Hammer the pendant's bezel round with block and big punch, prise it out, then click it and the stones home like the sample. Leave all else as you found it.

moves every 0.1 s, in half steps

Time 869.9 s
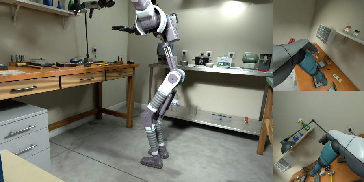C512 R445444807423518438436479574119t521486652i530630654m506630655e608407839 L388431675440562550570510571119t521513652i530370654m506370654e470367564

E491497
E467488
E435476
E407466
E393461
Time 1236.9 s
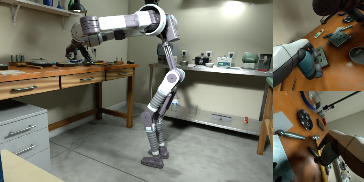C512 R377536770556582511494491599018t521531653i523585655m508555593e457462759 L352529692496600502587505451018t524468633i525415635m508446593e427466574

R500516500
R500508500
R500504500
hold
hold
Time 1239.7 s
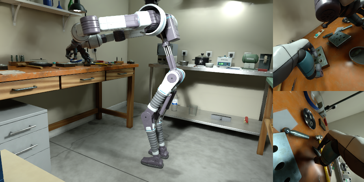C512 R377540770556582513493490599018t521531653i523584655m508555593e457465755 L352529692496600502587505451018t524468633i525415635m508446593e427466574

Rt500505500i500495500
Ri500494500
R500500500t501504500i500497500
Rt501504500i500500499
Rt501504500i500501500
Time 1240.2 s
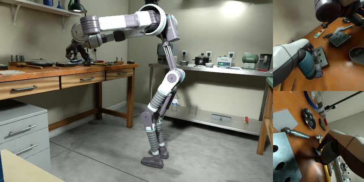C512 R377540770556582513493490599009t521537653i523579655m508554593e457465755 L352529692496600502587505451018t524468633i525415635m508446593e427466574

Rt501504500
Rt500504500
Rt500502499i500497499
Rt501511496i502487496m500500497
Rt503522492i504475491m501499496
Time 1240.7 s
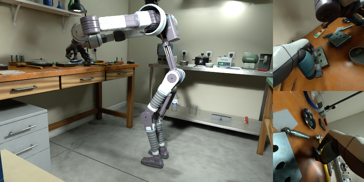C512 R377540770556582513493490599005t521541652i523578654m508555592e457465755 L352529692496600502587505451018t524468633i525415635m508446593e427466574

R500502500t503527490i505472490m501500496
R500504500t503527490i505473490m500500496
Rt504528489i505473489m500500496
Rt505531488i505469487m500500496
Rt505530488i504469486m500500496
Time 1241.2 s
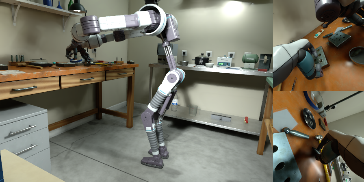C512 R377540770556582513493490599002t520543652i524576654m509554586e457465754 L352529691496600502587505451018t524468633i525415635m508446593e427466574

Rm500500496
Rm500500496
hold
Rm500501497
hold
hold
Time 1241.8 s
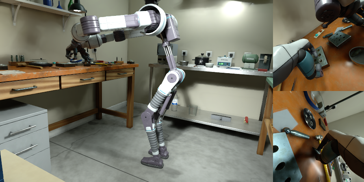C512 R377540770556582513493490599003t520543652i524576654m509555579e457465754 L352529692496600502587505451018t524468633i525415635m508446593e427466574

hold
R500500500
R499496498
R501490497498500501500e502500512
R499482498498498505500e506496531
R501478502498496513500t507531487i506470487e512484564
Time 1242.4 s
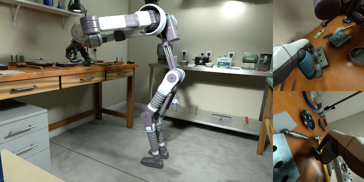C512 R376538769553584513492490599003t520543652i524576654m509555579e458465758 L352529692496600502587505451018t524468633i525415635m508446593e427466574

R503474501498494522500e519474588
R505474502495490528500e527466604
R507474501493488533500e534464604
R510478501493488533500
R508480502491488534500
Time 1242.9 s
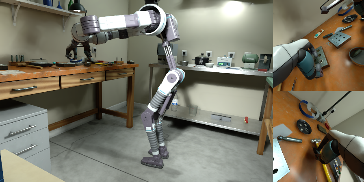C512 R377532769526596513484491598003t522543652i524576654m509555579e466457784 L352529692496600502587505451018t524468633i525415635m508446593e427466574

R506484503489484534500
R506486503487482530500
R505488502489482529500
R505488502487482530500
R505490502487482530500e553498567
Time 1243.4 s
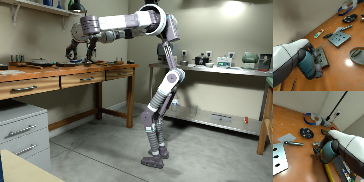C512 R377529769495600504469494595003t522543652i524576654m509555579e479456805 L352529692496600502587505451018t524468633i525415635m508446593e427466574

R505490504487480530500e556514565
R505492504487480530500
R506496506486480528500
R504494507483478528500
R504496507479478525500
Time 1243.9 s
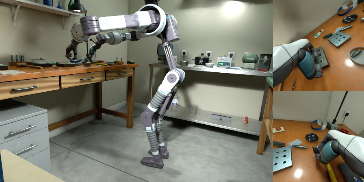C512 R377527770470594487453496588003t522543652i524576654m509555579e495460821 L352529692496600502587505451018t524468633i525415635m508446593e427466574

R504498507479478523500
R504498507481476524500
R504502507481476524500e568522540
R502500508479476523500e565520535
R502500508479474523500e561520533
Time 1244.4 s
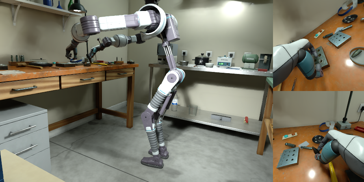C512 R377525770456582463435499576003t522543652i524576654m509555579e512466832 L352529692496600502587505451018t524468633i525415635m508446593e427465574

R502504508479474520500
R500506509479472516500
R496502509480470513500
R496504509481468511500
R497506506481468511500e503460510
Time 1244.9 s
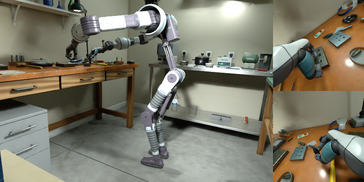C512 R377526770461567437416502554003t522543652i524576654m509555579e522468838 L352529692496600502587505451018t524468633i525415635m508446593e427466574

R495502507482472510500
R496502505485476506500e466412496
R496502505489480506500
R494500506492486507500
R495498512493490504500e447404470
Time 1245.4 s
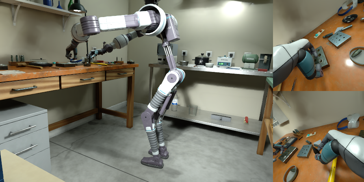C512 R377527770470557423407501537003t522543652i524576654m509555579e513445836 L352529692496600502587505451018t524468633i525415635m508446593e427466574

R499498510e468440479
Re485474490
hold
R500498500502500499500
R500498500
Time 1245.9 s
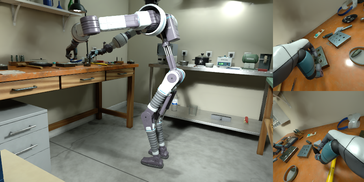C512 R377526771471557423407502536003t522543652i524576654m509555579e509437833 L352529692496600502587505451018t524468633i525415635m508446593e427466574

hold
hold
hold
L500500500
L496506502
L492514502
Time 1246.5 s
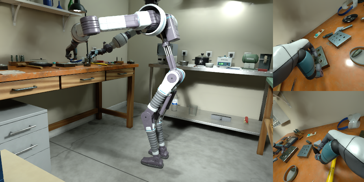C512 R377526771471557423407502536003t522543652i524576654m509555579e509437833 L351530692496600502587505451018t524468633i525415635m508446593e427466574

L486524503
L481530503
L484530504
L490524503
L497516499
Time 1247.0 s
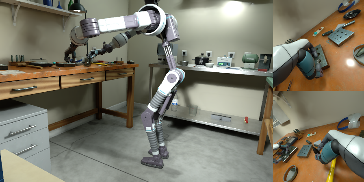C512 R377526771471557423407502536003t522543652i524576654m509555579e509437833 L348537693496600502587504450018t524468633i525415635m508446593e425469577

L499512498
Rt505530488
hold
Lt500499500i500501500
L500504500t500496500i500505500
hold
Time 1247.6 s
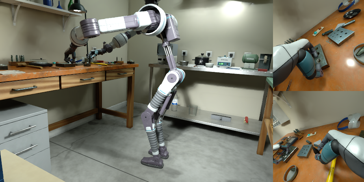C512 R377526771471557423407502536003t522543652i524576654m509555579e509437833 L348538693496600502587504450016t524467633i526416635m508446593e426470577

Li500505501
Lt500498501i500504501
Li500505501
Lt500498500i501505500
Lt500497500i501505500
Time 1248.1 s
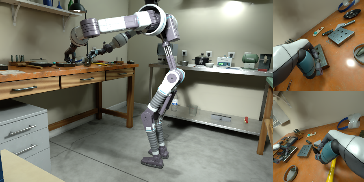C512 R377526771471557423407502536003t522543652i524576654m509555579e509437833 L348538693496600502587505451008t524463633i526424635m508446593e426470577

Lt500497500i501505500
Lt500497500i499500500
Lt500496500
Lt500496500i500499500
Lt500500499i500502499m500500499
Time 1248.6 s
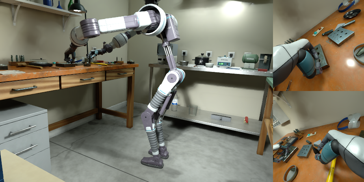C512 R377526771471557423407502536003t522543652i524576654m509555579e509437833 L348538693496600502587505451003t524459633i527425635m508446593e426470577

Lt501497498i501507497m500500497
Lt501493497i502510496m500501496
Lt501492497i502510496m500500496
Lt501491497m500500496
Lt501491496m500500496
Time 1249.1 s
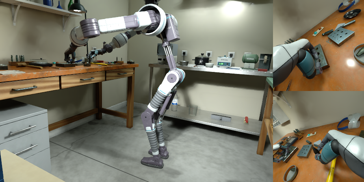C512 R377526771471557423407502536003t522543652i524576654m509555579e509437833 L347538693496600502587505451003t524460633i527426635m509446588e426470577

L502506499m500500496
Lm500500496
hold
Lm500500496
hold
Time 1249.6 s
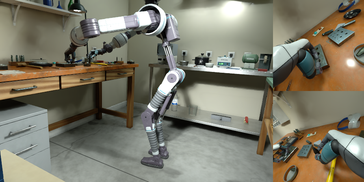C512 R377526771471557423407502536003t522543652i524576654m509555579e509437833 L347538693496600502587505451003t524459633i527426635m509446582e426470577

hold
Lm500499498
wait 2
R500494500 L502502499
R500486500 L502498499
R500474500 L502492499
